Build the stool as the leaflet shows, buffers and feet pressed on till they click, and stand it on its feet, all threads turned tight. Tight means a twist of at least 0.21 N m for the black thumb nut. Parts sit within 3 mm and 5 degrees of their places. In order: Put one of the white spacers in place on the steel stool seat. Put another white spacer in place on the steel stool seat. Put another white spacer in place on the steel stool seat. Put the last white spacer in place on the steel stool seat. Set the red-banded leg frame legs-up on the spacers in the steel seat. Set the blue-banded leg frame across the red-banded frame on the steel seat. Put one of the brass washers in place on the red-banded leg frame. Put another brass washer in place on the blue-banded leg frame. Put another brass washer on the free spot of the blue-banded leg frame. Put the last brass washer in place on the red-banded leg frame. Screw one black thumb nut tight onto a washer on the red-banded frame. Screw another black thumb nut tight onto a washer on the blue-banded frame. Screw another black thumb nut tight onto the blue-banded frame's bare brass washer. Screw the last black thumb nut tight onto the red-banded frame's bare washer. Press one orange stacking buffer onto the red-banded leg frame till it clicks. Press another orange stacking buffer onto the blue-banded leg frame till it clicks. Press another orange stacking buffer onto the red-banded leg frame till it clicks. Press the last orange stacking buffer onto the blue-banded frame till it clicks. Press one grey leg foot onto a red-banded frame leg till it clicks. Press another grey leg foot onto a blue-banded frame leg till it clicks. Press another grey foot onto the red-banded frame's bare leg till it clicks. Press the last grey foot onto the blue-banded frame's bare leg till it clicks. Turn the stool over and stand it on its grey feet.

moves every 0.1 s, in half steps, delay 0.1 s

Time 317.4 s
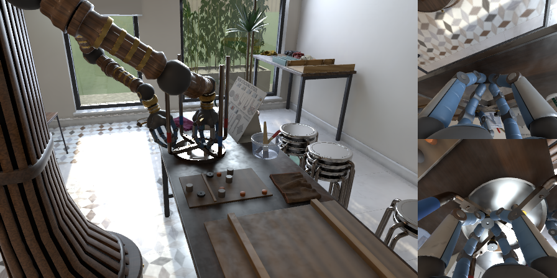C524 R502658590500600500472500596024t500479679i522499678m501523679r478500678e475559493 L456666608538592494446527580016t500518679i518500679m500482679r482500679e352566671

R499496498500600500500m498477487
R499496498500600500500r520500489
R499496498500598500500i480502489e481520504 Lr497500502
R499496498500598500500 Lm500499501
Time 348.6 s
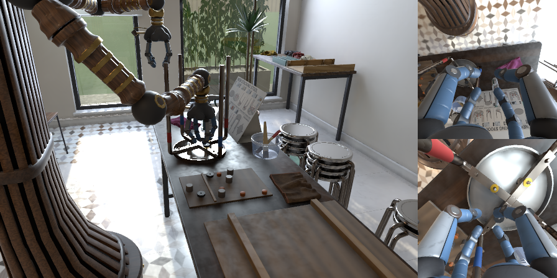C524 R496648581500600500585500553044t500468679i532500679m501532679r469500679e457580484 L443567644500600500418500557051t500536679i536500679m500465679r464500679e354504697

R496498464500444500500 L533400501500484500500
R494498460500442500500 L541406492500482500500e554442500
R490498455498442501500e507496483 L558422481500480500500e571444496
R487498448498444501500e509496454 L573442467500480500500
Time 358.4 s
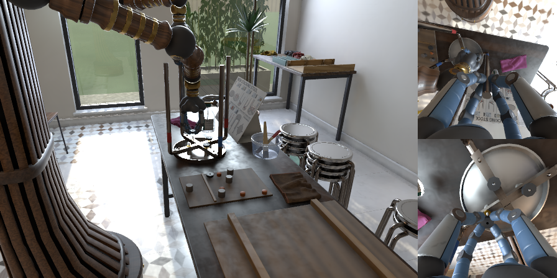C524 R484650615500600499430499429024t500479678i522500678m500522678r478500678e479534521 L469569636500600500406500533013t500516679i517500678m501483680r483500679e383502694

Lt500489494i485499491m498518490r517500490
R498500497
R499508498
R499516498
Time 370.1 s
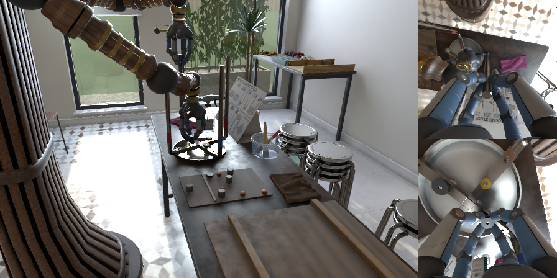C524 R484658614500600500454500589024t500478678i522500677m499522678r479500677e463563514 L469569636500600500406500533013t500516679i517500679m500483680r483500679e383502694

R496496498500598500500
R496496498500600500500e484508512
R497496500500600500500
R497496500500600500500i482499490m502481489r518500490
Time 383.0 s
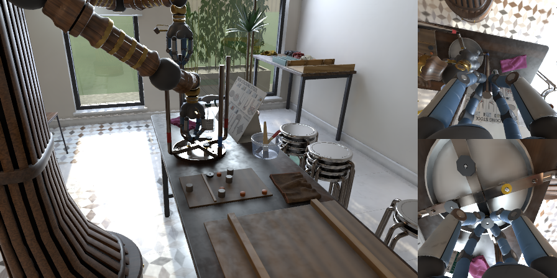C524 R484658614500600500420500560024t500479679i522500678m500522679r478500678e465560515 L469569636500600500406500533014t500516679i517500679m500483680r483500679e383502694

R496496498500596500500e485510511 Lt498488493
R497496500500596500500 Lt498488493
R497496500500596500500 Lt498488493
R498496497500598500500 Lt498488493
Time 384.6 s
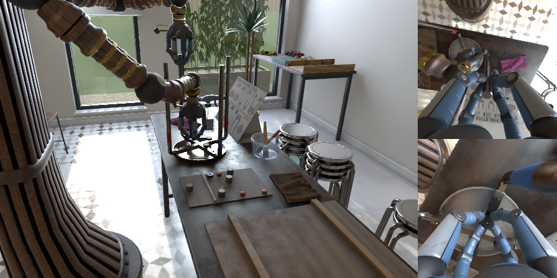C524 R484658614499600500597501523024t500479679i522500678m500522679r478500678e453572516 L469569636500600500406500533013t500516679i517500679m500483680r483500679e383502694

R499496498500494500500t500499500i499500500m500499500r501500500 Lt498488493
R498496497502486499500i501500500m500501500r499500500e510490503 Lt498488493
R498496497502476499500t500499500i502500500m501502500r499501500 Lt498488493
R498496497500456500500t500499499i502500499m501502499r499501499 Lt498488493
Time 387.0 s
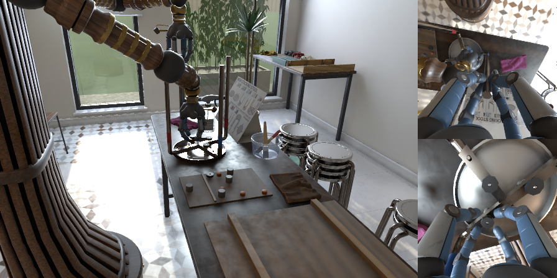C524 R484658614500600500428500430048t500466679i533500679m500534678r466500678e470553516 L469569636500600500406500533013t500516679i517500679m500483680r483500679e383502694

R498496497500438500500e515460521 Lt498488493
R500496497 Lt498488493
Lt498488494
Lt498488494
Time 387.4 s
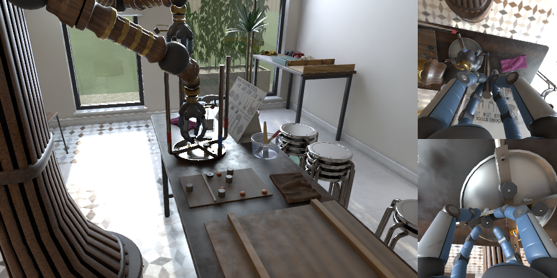C524 R484658614500600500458500409048t500466679i533500679m500534678r466500678e473546518 L469569636500600500406500533014t500516679i517500679m500483680r483500679e383502694

Rt500501500i498500500m500499500 Lt498488493
R499498498500502500500t500507500i493500500m500494500r506500500 Lt498488493
R499498498500508500500t500512500i488500500m500489500r511500500 Lt498488493i487499493
R498498497500518500500t500512500i489500500m500489500r511500500 Lt498488493
R498498497502528499500t500505500i494500500m500495500r507500500 Lt498488493
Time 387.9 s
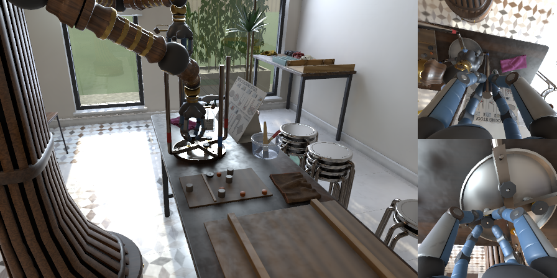C524 R484658614500600500454500411032t500475679i525500679m500527679r473500679e473547518 L469569636500600500406500533013t500516679i517500679m500483680r483500679e383502694

R496498498502552499500t500499500i499500500m500495500r505500500e482530496 Lt498488493
R498500497500578500500t500503498i495500497m500496498r502500498e468550493 Lt498488493
R498500497500592500500t500510496i486501493m499488494r510500495 Lt498488493
R498500497500596500500t500515493i478501488m499481489r517500490 Lt498488493
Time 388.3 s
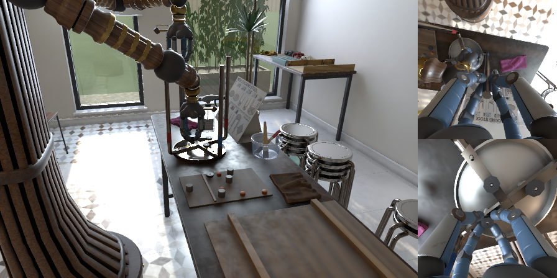C524 R484658614500600500418500442026t500477679i523499679m500523679r477500679e470553516 L469569636500600500406500533013t500516679i517500679m500483680r483500679e383502694

R498498497500596500500t500516492i476501487m500479488r520500489 Lt498488494
R496498498500596500500 Lt498488494
R496498498500596500500 Lt498488493
R496498498500596500500e486512508 Lt498488493
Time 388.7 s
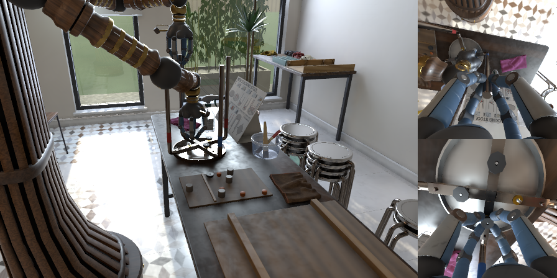C524 R484658614500600500401500513024t500479679i521500679m500523678r478500678e467558515 L469569636500600500406500533014t500516679i517500679m500483680r483500679e383502694

R497498500500596500500 Lt498488493
R497498500500594500500 Lt498488493
R496498498500594500500 Lt498488493
R497498500500596500500e484512509 Lt498488493
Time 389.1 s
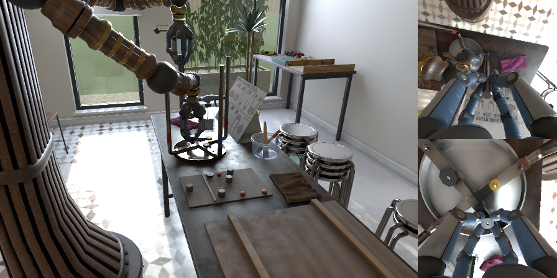C524 R484658614500600500443500582024t500479679i521500679m500523678r478500678e462563515 L469569636500600500406500533013t500516679i517500679m500483680r483500679e383502694

R497498500499596498500 Lt498488493
R497498500500596497500 Lt498488493
R499498498502598499500 Lt498488494
R499496498500600500500e484508509 Lt498488494
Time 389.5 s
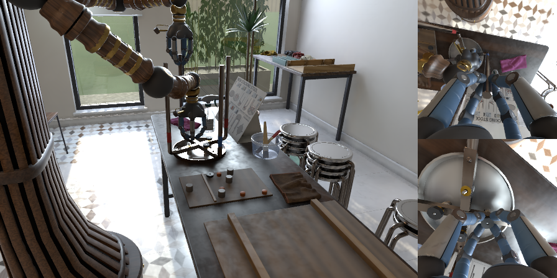C524 R484658614500600500505500600024t500479679i521500679m500522678r478500678e460566515 L469569636500600500406500533013t500516679i517500679m500483680r483500679e383502694

R499498498500600500500 Lt498488493
R499498498502600499500 Lt498488493
R499496498502600499500 Lt498488493
R499496498500600500500e484506512 Lt498488493
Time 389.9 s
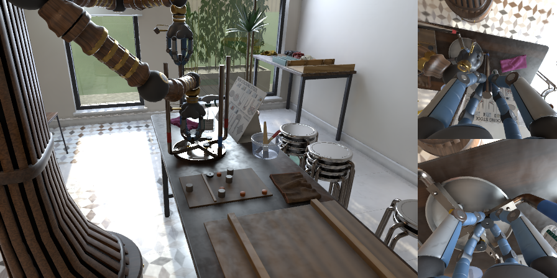C524 R484658614500600500580500560024t500479679i521500679m499522678r478500678e454571515 L469569636500600500406500533013t500516679i517500679m500483680r483500679e383502694

R499498498499588498500i478501487m502479488 Lt498488493
R499498498500548497500 Lt498488493
R498496497502514499500 Lt498488493
Rt500512494i482500491m502483491r515499492 Lt498488494
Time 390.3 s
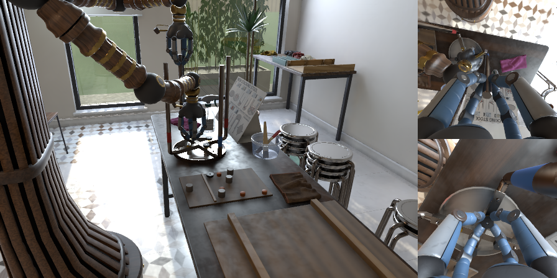C524 R484658614500600500597500523024t500479679i521500679m500523678r478500678e452572516 L469569636500600500406500533013t500516679i517500679m500483680r483500679e383502694

Rt500511494i484500492m502485492r513499493 Lt498488494
Lt498488493
Rt500510495i486500492m502486493r512500494 Lt498488493
R499498498500496500500t500504498i493500497m501494497r505500498 Lt498488493
R499498498500492500500t500499500i501500500m500499500r500499500 Lt498488493
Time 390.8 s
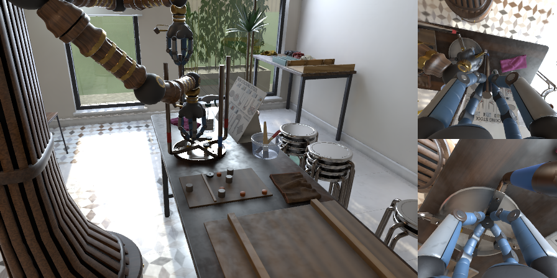C524 R484658614500600500597500523024t500479679i522500679m500523679r478500678e452572516 L469569636500600500406500533013t500516679i517500679m500483680r483500679e383502694

R499498498500484500500t500499500m500501500r499500500 Lt498488493
R498498497500474500500t500499500i502500500m501502500r499500500 Lt498488493
R498498497500450500500t500498499i502500499m501502499r498501499 Lt498488493
R500498497500420500500t500496500i504500500m501504500r496501500 Lt498488493
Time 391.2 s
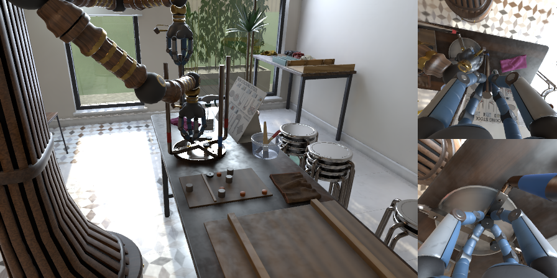C524 R484658614500600500592500540029t500477679i524500679m499525679r475499679e453572516 L469569636500600500406500533013t500516679i517500679m500483680r483500679e383502694

R500498497500404500500t500490500i510500500m500510500r489501500e522478504 Lt498488494
R499498496500400500500m500508500r490501500 Lt498488494
R499496498500400500500m500505500r494500500 Lt498488493
R498498497500400500500r499500500e519476506 Lt498488493
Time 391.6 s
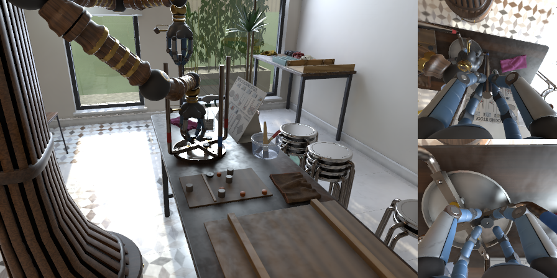C524 R484658614500600500541500591046t500467679i532500679m500533679r466500678e457569515 L469569636500600500406500533013t500516679i517500679m500483680r483500679e383502694

R499496496500400500500 Lt498488493
R499496498501400502500 Lt498488493
R498498497501402502500r501500501 Lt498488493
R499498496500404500500 Lt498488493
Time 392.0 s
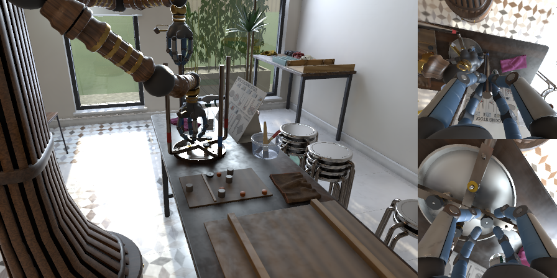C524 R484658615500600500465500594048t500467679i534500679m500534679r466500678e461565515 L469569636500600500406500533013t500516679i517500679m500483680r483500679e383502694

R499498498500406500500e517476510 Lt498488493
R499496498500406500500 Lt498488493
R499496498500404500500 Lt498488493
R498498497500404500500 Lt498488493
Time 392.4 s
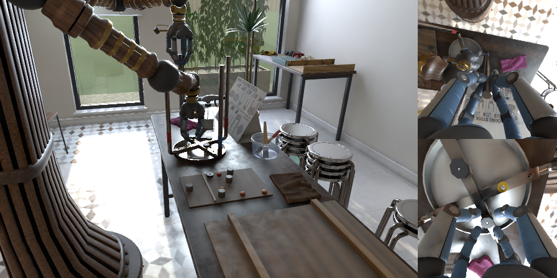C524 R484658615500600500407500537048t500467679i534500679m500534679r466500679e465560515 L469569636500600500406500533013t500516679i517500679m500483680r483500679e383502694

R498498497500406500500e513478511 Lt498488493
R499498498500406500500 Lt498488493
R500496497500406500500 Lt498488494
R498498497501406502500 Lt498488494
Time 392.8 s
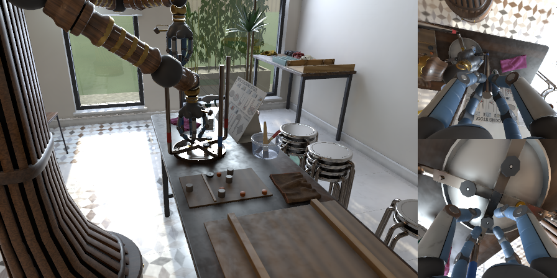C524 R484658614500600500406500465048t500467679i534500679m500534679r466500679e468556516 L469569636500600500406500533013t500516679i517500679m500483680r483500679e383502694

R498496497501404502500e508478511 Lt498488493
R499498496500404500500 Lt498488493
R500496497500416500500e514466519 Lt498488493
R498498497500452500500 Lt498488493
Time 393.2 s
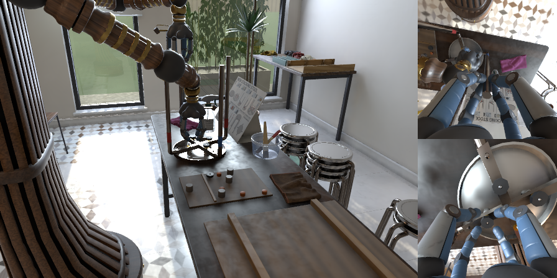C524 R484658614500600500446500416048t500467679i534500679m500534679r466500679e470553516 L469569636500600500406500533013t500516679i517500679m500483680r483500679e383502694

R502496499502484499500 Lt498488493
R498498497 Lt498488493
Lt498488493
R498498497500502500500t500503500i496500500m500497500r504500500 Lt498488493
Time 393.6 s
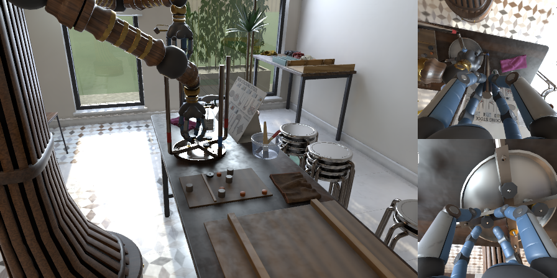C524 R484658614500600500459500409048t500467679i534500679m500534679r466500679e472550517 L469569636500600500406500533013t500516679i517500679m500483680r483500679e383502694

R499498498500506500500t500509500i490500500m500492500r510500500 Lt498488493
R499498498500510500500t500512500i487500500m500488500r513500500 Lt498488493
R498498497500520500500t500508500i494500499m500489500r507500499e497498510 Lt498488493
R498498497500534500500t500505500i494500499m500495500r506500499 Lt498488493
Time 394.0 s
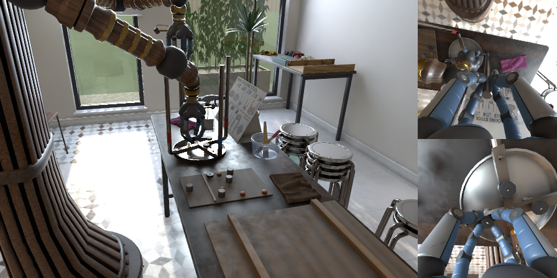C524 R484658614500600500451500413027t500477679i524500680m500524679r477500680e472549517 L469569636500600500406500533013t500516679i517500679m500483680r483500679e383502694

R499498498500560500500t500502499m500499499r504500498e484520502 Lt498488493
R498498497500586500500t500510494i484500492m500487492r516500492 Lt498488493
R498500497500594500500t500518489i473500484m499475484r526499484 Lt498488494i487500493
R498498497500594500500t500522487i468500479m499470481r532499480 Lt498488493
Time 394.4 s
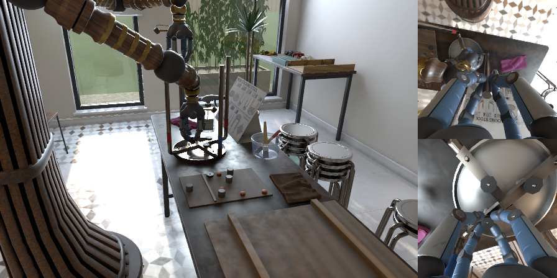C524 R484658614500600500411500455024t500479678i522500679m500522678r479500679e469554516 L469569636500600500406500533014t500516679i517500679m500483680r483500679e383502694

R498496497502596499500 Lt498488493
R498496497502596499500 Lt498488493
R498496497500596500500m500472482 Lt498488493
R498496497500594500500 Lt498488493
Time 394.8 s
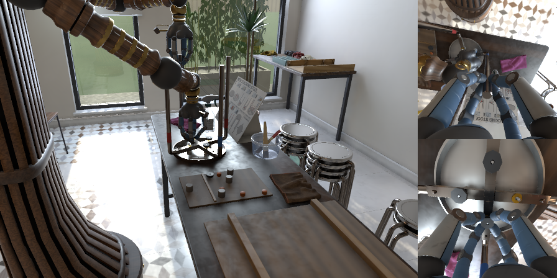C524 R484658614500600500404500528023t500479678i522500678m500522678r479500678e466559515 L469569636500600500406500533014t500516679i517500679m500483680r483500679e383502694

R497496500500594500500 Lt498488493
R496496498500596500500e485508511 Lt498488494
R496496498500596500500 Lt498488494
R497496500500594500500 Lt498488493
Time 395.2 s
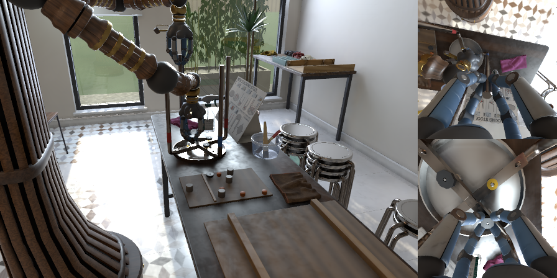C524 R484658614500600500448500585023t500479678i522500678m500522678r479500678e463563515 L469569636500600500406500533014t500516679i517501679m500483680r483500679e383502694

R498496497500596500500 Lt498488493
R498496497500598500500 Lt498488493
R497496500500600500500e484510509 Lt498488493
R497496500500600500500 Lt498488493
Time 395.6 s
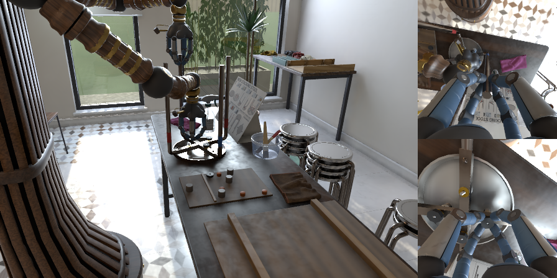C524 R484658614500600500521501598023t500479678i522500678m500522678r479500679e459567515 L469569636500600500406500533013t500516679i517500679m500483680r483500679e383502694

R498496497500600500500 Lt498488493
R498496497502600499500 Lt498488493
R497496500502600499500e484508509 Lt498488493
R497494500500600500500 Lt498488493
